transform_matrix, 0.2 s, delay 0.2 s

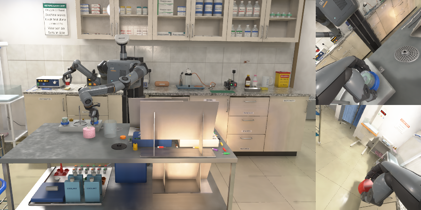R 86 -677 223, 0 0 -100, 45 -90 0, 32, tips 17 21 123, 26 70 125, 6 69 125, -14 43 57. L 603 118 67, 1 -1 -100, 93 37 1, 49, tips 16 -13 123, 27 -80 125, 6 -79 124, -14 -43 56. Base. Camera 2041 1393 656, -86 -45 -24, -46 89 2
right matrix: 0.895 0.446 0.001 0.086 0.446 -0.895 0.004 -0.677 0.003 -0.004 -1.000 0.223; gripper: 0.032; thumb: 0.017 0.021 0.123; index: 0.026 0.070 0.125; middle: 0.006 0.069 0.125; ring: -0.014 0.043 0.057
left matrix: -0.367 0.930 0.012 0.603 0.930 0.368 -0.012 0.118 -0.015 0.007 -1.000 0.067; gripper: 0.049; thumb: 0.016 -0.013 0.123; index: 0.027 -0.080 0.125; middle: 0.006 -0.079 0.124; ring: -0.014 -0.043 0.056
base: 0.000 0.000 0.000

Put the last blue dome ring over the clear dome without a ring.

right matrix: 0.895 0.446 0.000 0.087 0.446 -0.895 0.004 -0.677 0.002 -0.004 -1.000 0.223; gripper: 0.018; thumb: 0.017 0.035 0.120; index: 0.026 0.064 0.123; middle: 0.006 0.061 0.122; ring: -0.013 0.042 0.056
left matrix: -0.391 0.920 0.012 0.603 0.920 0.391 -0.010 0.119 -0.014 0.007 -1.000 0.065; gripper: 0.050; thumb: 0.016 -0.012 0.123; index: 0.027 -0.081 0.125; middle: 0.006 -0.080 0.124; ring: -0.013 -0.043 0.056
